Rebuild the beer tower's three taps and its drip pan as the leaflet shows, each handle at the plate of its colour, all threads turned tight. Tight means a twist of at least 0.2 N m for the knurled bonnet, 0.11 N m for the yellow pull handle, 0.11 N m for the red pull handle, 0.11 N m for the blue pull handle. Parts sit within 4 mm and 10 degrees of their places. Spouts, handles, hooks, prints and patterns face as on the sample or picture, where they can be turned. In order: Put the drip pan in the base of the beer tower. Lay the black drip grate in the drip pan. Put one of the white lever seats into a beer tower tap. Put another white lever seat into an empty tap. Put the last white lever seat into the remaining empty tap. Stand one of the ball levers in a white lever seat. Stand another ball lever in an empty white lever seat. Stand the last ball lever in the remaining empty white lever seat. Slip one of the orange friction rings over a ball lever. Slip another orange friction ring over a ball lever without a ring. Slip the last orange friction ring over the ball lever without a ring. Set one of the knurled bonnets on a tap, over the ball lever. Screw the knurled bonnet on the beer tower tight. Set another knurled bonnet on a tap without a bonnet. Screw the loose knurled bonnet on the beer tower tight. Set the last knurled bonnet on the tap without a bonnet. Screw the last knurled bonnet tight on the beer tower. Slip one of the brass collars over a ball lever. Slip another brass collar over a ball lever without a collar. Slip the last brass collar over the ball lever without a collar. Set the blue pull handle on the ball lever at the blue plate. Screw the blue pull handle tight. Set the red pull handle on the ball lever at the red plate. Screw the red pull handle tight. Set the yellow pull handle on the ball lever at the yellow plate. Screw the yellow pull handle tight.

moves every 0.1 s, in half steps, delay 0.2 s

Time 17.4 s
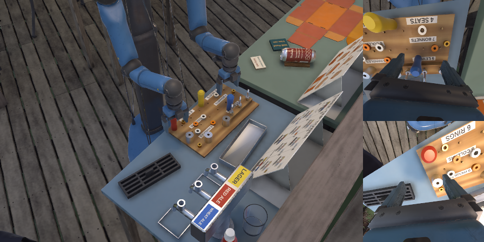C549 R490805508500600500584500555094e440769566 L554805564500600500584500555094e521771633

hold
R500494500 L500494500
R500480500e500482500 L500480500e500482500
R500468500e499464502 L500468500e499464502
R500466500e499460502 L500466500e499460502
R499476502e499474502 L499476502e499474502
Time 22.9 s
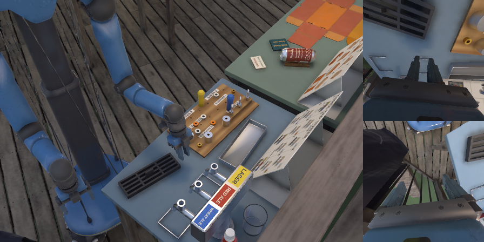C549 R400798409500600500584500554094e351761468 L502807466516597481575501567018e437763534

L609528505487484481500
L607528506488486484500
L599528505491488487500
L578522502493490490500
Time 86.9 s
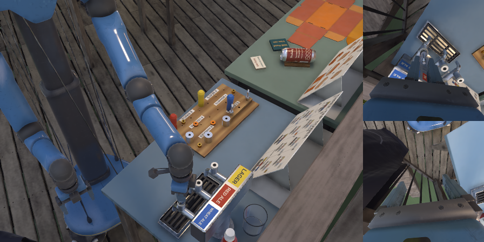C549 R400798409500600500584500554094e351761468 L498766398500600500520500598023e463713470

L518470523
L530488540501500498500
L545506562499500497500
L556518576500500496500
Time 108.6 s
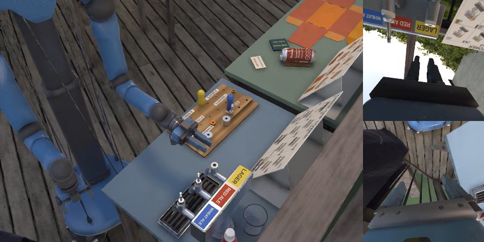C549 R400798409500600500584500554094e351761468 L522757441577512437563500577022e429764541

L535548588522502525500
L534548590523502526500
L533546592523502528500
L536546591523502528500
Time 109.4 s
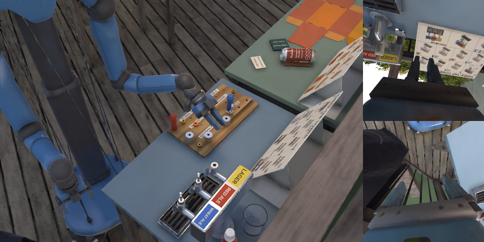C549 R400798409500600500584500554094e351761468 L538777481562557446566501575022e432764542

L534540596522500523500
L534538596519500522500
L534538596518500519500
L534536596517500516500
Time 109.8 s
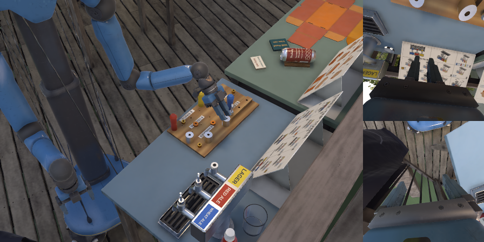C549 R400798409500600500584500554094e351761468 L547788505547578459566500575022e443763541

L532532595515500515500
L530530590511500514500
L525524572509500509500
L517516549506500505500
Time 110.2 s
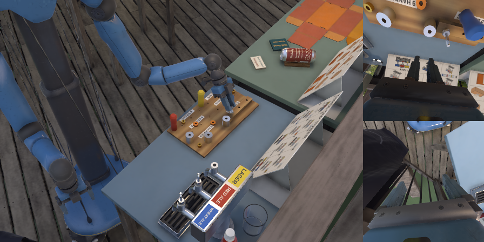C549 R400798409500600500584500554094e351761468 L554796526535588468567500575022e455760544

L507508523
L501502507502500501500
hold
hold
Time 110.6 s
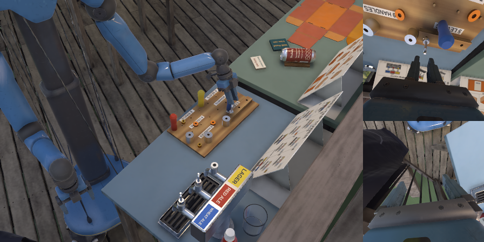C549 R401798409500600500584500554094e351761468 L558800538530591472567500574022e461758547

L501526498
L503552499
L500548500
L500528500
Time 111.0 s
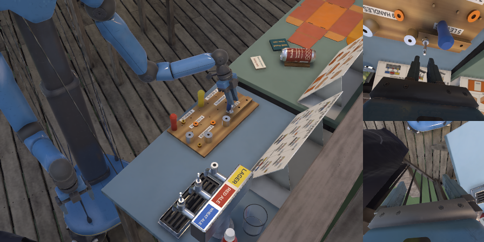C549 R400798409500600500584500554094e351761468 L558802538530591473567500574022e461758547

L500512500
hold
hold
L500498500500500500485
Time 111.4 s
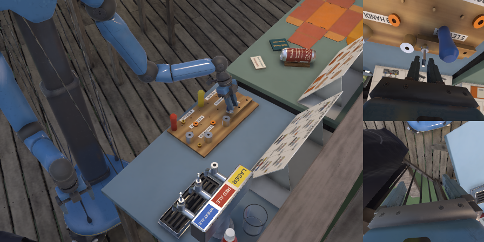C549 R401798409500600500584500554094e351761468 L558810538530591473567500574022e461758547

hold
hold
hold
hold
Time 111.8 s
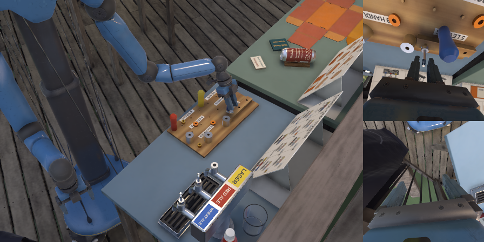C549 R400798409500600500584500554094e351761468 L558810538530591473567500574018e461758547

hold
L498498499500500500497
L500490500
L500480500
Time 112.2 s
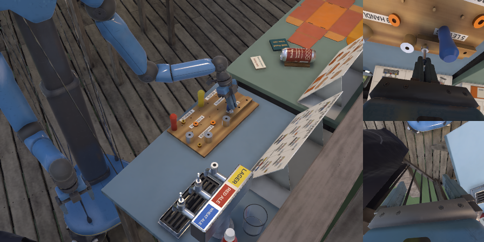C549 R400798409500600500584500554094e351761468 L558810538530591473567500574008e461758547

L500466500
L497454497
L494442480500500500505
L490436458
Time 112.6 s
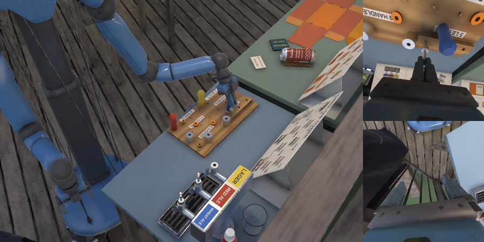C549 R400798409500600500584500554094e351761468 L558804537530591473567500574008e461758547

L485440436500498500500
L480444418
L477448411
L476452408
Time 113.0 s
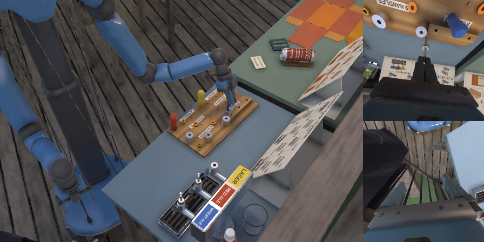C549 R400798409500600500584500554094e351761468 L555791527531591473566500575007e460758544

L476456408
L476456408500498500500
L476456408
L474458407
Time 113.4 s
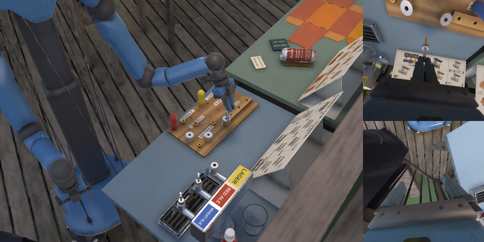C549 R400798409500600500584500554094e351761468 L550781506531591474566500575007e460758538

L472460406499498502500
L472460406
L472460406
L475460405498498499500
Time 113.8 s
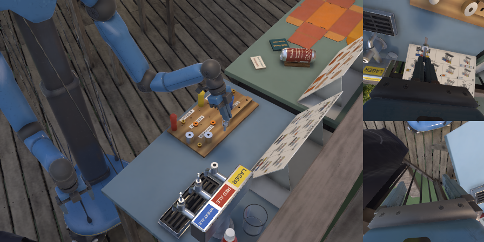C549 R400798409500600500584500554094e351761468 L544771486531592474564500577007e461756530

L474464407
L472464406
L472464406500500500500
L471466404
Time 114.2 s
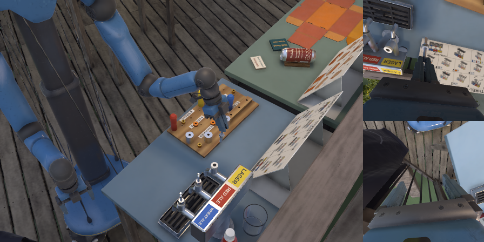C549 R400798409500600500584500554094e351761468 L538763465532591474563500577007e464753520

L472468406
L474470412
L479476429
L486484452
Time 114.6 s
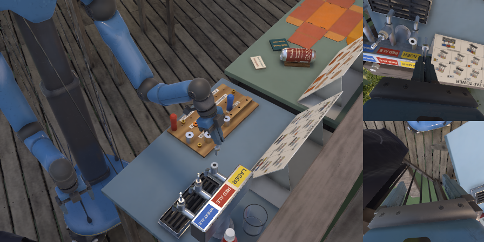C549 R400798409500600500584500554094e351761468 L532756444531591475563500578007e466747507

L493492477
L496498494
hold
L499500502500498500500
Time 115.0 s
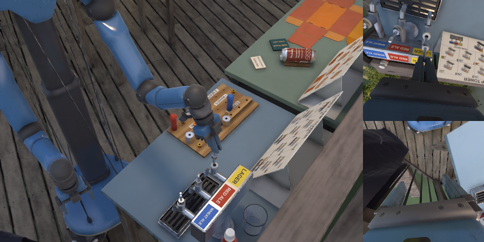C549 R400798409500600500584500554094e351761468 L530753435531591474563500577007e466743500

hold
hold
L504504500500492500500
L506508501500484500500
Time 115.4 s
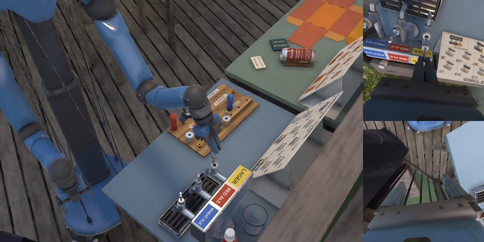C549 R400798409500600500584500554094e351761468 L529753435532591474563500578007e466743500

L504510502500488500500
L500514500
L499516502
L499516502
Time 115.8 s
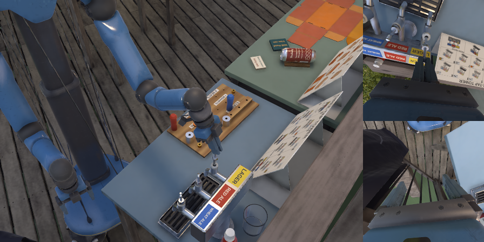C549 R400798409500600500584500554094e351761468 L530755435533591477556500583007e466743500

L500520500
L500524500
L500526500
L499526502
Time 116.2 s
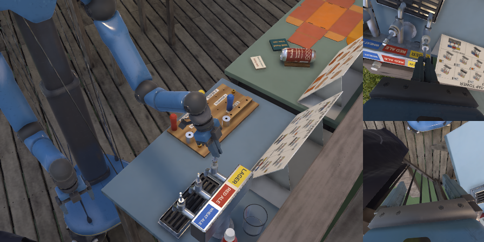C549 R400798409500600500584500554094e351761468 L530760435533591477556500583007e465744501

L499520502
L500512500
L500504500
hold
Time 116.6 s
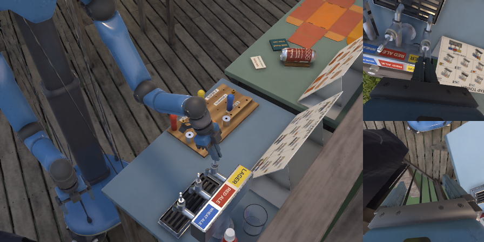C549 R400798409500600500584500554094e351761468 L530765435533591477556500583007e463746502

hold
L500500500500500500515
hold
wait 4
L499488502
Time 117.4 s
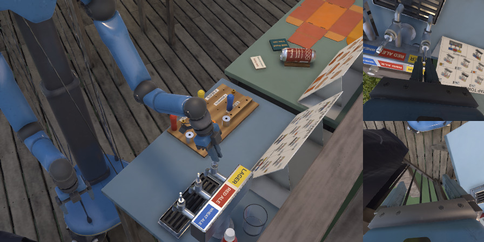C549 R400798409500600500584500554094e351761468 L530766435533591477556500583018e463746503

L499470502
L498458504
L497462512
L494478532
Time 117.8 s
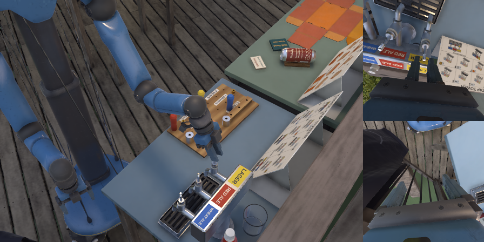C549 R400798409500600500584500554094e351761468 L530764435533591477556500583022e464745502

L491498559
L488520580503498503514
L487542593504498506500
L486558595505498509500
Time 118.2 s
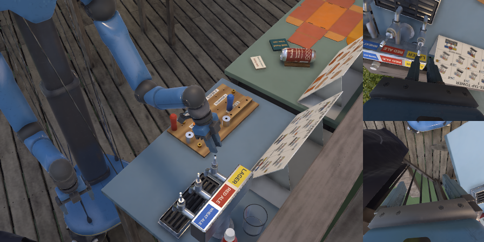C549 R400798409500600500584500554094e351761468 L529758442534591477556500583022e463747505

L486566590508496510500
L484570585509496513500
L484570585509496513500
L484570585509496515500
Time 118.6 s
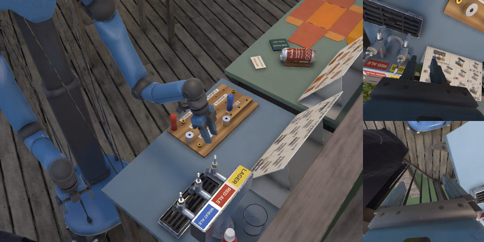C549 R400798409500600500584500554094e351761468 L526767460529594480555501583036e457755518

L483570587511494516500
L484570589511494516500
L484568589509494515500
L482566588508494512500
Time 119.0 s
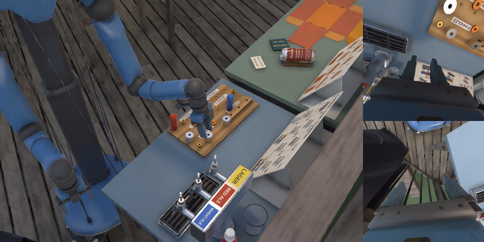C549 R400798409500600500584500554094e351761468 L523783478519597487552501585036e451760528

L482564588508494512500
L482564588508496512500
L482562588507496510500
L482560588506496507500
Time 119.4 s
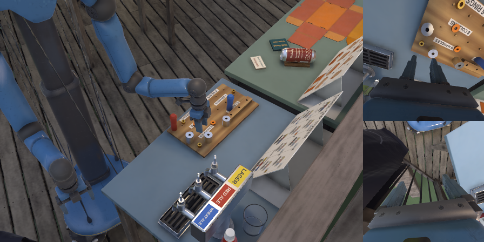C549 R400798409500600500584500554094e351761468 L519800501508600495548501588036e444762536

L482560588506496507500
L485552577504498506500
L490538557
L493524534
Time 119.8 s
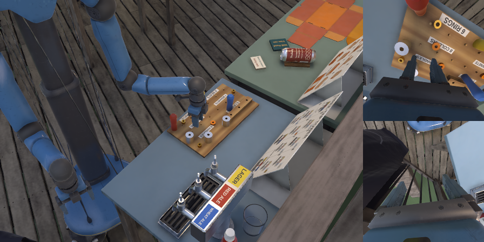C549 R400798409500600500584500554094e351761468 L515814520501600499545500589036e437764541

hold
hold
hold
hold
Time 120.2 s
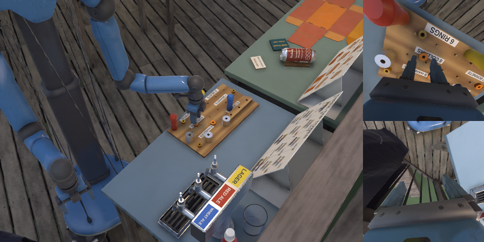C549 R400798409500600500584500554094e351761468 L513820529500600500545500589036e435764543

hold
L501526503
L501548503
L499544502
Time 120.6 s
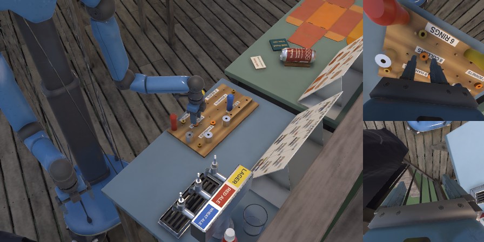C549 R400798409500600500584500554094e351761468 L513820528500600500545500589036e435764543

L502526501
hold
L500502500
L498500499500500500485
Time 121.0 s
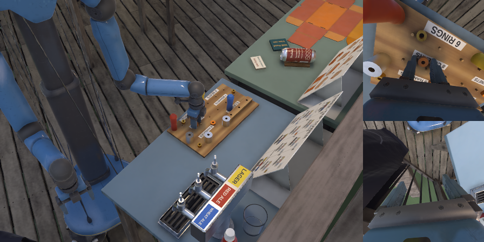C549 R400798409500600500584500554094e351761468 L514829529500600500545500589036e435764543

hold
hold
hold
hold
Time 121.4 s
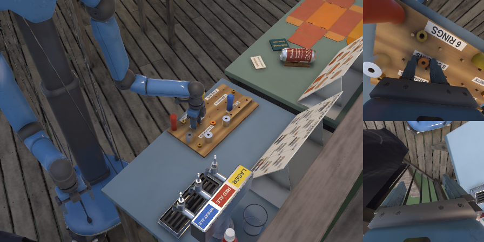C549 R400798409500600500584500554094e351761468 L514829529500600500545500589036e435764543

hold
L499496502
L499486502
L501472498
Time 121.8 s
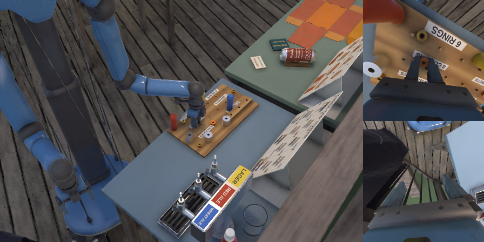C549 R400798409500600500584500554094e351761468 L514829529500600500545500589024e435764543

L502460486
L501452468
L504448443
L506448419
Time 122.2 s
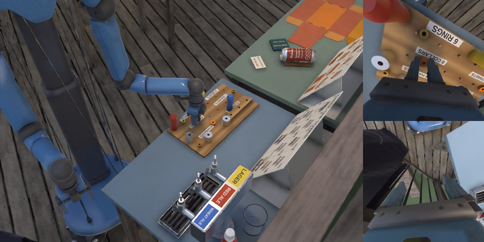C549 R400798409500600500584500554094e351761468 L514822527500600500545500589024e435764542

L505450406
L505452401498500499500
L504454399496502498500
L500456397496502500500
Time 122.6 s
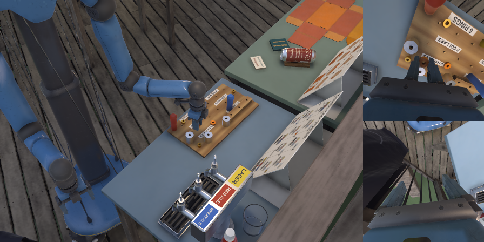C549 R400798409500600500584500554094e351761468 L515811509500600500545500589024e440763539

L498458398496502500500
L495460399496502500500
L493462398496502500500
L489464397496502498500
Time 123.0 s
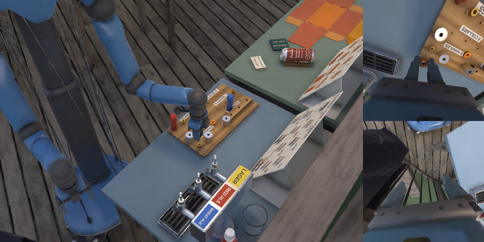C549 R400798409500600500584500554094e351761468 L515801486501600498546502589024e448761531

L488462396496502498500
L487462398
L486460399
L483458400502498501500
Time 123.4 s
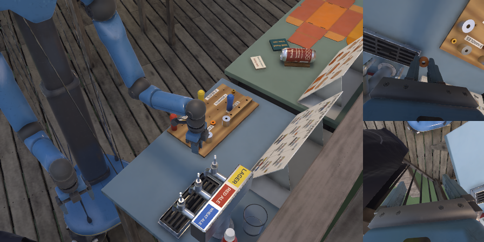C549 R400798409500600500584500554094e351761468 L512793463502600496548503588024e454757520

L482456402
L482452404502498501500
L478448407504498502500
L477444409
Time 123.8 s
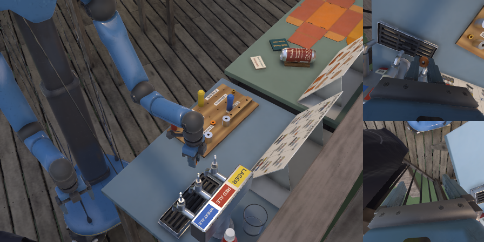C549 R400798409500600500584500554094e351761468 L509784441501600497547502588024e460749505

L476440412502498501500
L475436414
L475432419
L475432423500500500500
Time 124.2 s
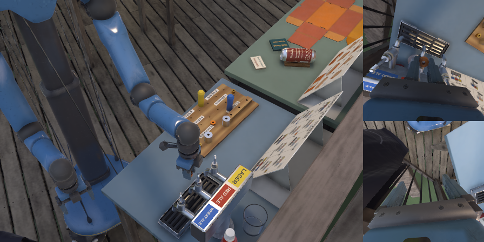C549 R400798409500600500584500554094e351761468 L504771421500600500545500589024e463736488

L478440431
L481452441
L485470456
L489486471
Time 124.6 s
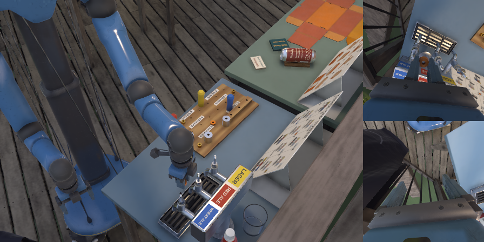C549 R400798409500600500584500554094e351761468 L499758404500600500545500589024e463720475

L496496485
hold
hold
L499500502
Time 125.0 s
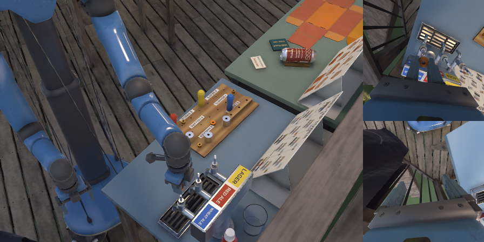C549 R400798409500600500584500554094e351761468 L497755399500600500545500589024e463712469

L499504502
L500522500
L500538500
L500534500
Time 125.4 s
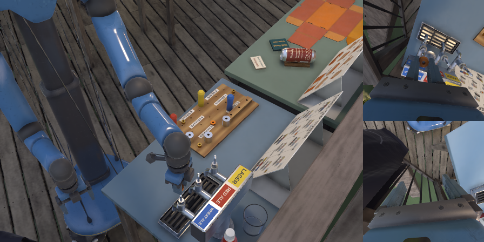C549 R400798409500600500584500554094e351761468 L497756399500600500545500589024e463712470

L500522500
L499516502
L499516502
L500520500
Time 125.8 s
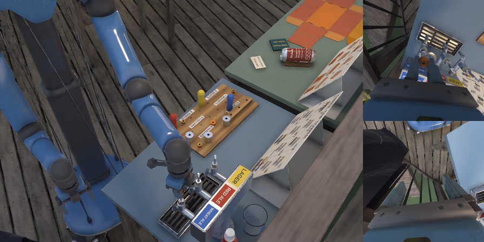C549 R400798409500600500584500554094e351761468 L497763399500600500545500589024e462713470

L500526500
L500528500
L500528500
L499528502
